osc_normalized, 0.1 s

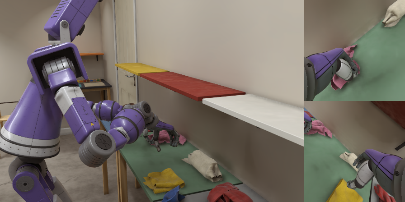R 454 -150 133, 14 1 -99, 96 26 13, 55, tips 15 12 124, 21 82 126, 4 82 126, -12 83 121. L 512 216 14, 12 -1 -99, -98 13 -12, 0, tips 16 -41 122, 21 -52 125, 4 -55 125, -13 -49 121. Base. Camera 17 -1287 605, 31 93 -22, 95 -32 -2

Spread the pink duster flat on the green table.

[0.000, 0.000, 0.000, 0.000, 0.000, 0.000, -0.14, 0.000, 0.000, 0.000, 0.000, 0.000, 0.000, 0.000, 0.000, 0.000, 0.000, 0.000, 0.000, -0.007, -0.011, 0.000, 0.000, 0.000, 0.000, 1.00, 0.000, 0.000, 0.000, 0.000, 0.000, 0.000, 0.000, 0.000, 0.000, 0.000, 0.000, 0.000, 0.000, 0.000, 0.000]
